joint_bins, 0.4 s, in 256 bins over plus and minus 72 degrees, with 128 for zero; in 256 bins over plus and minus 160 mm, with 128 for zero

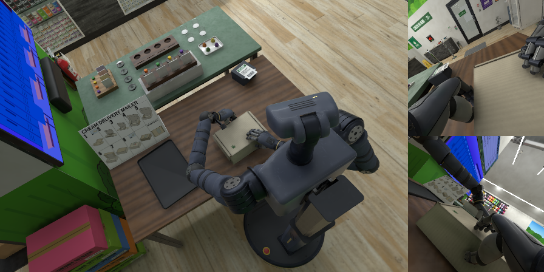R joints -25 24 -36 123 -59 -18 63, 367 -34 869, 61 30 -73, 66 31 69, 60, tips 16 14 126, 20 85 127, 4 93 126, -12 94 122, -28 96 107. L joints 47 19 -58 72 83 -59 -41, 543 -13 855, -12 -18 -98, -27 95 -14, 3, tips 13 -38 124, 20 -56 125, 4 -56 126, -12 -57 122, -28 -58 109. Torso joints 750. Base. Camera -156 301 2111, 50 -9 -86, -49 -85 -19

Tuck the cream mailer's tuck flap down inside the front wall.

135 127 127 124 132 127 127 150 127 120 128 128 129 128 128 128 128 128 125 128 128 125 130 128 128 128 128 128 128 128 6 129 128 128 128 128 128 128 128 128 128 128 128 128 128 128 128 128 128 128
